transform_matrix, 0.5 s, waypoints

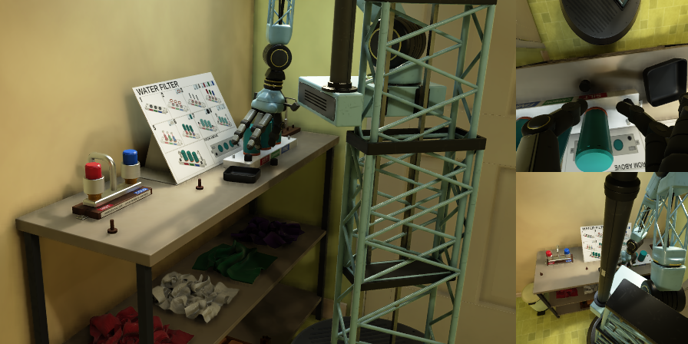R 352 274 934, 3 9 -100, -63 78 6, 49, tips 0 -37 176, 30 124 157, 0 35 178, -30 124 157. Camera -1373 762 1400, 92 -25 -30, -25 -97 3
matrix: -0.779 -0.626 0.028 0.352 -0.621 0.778 0.094 0.274 -0.081 0.056 -0.995 0.934; gripper: 0.049; thumb: 0.000 -0.037 0.176; index: 0.030 0.124 0.157; middle: 0.000 0.035 0.178; ring: -0.030 0.124 0.157

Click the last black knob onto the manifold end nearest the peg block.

matrix: -0.484 -0.875 -0.003 0.365 -0.871 0.481 0.102 0.240 -0.088 0.052 -0.995 0.910; gripper: 0.050; index: 0.030 0.124 0.158; middle: 0.000 0.036 0.178; ring: -0.030 0.124 0.158
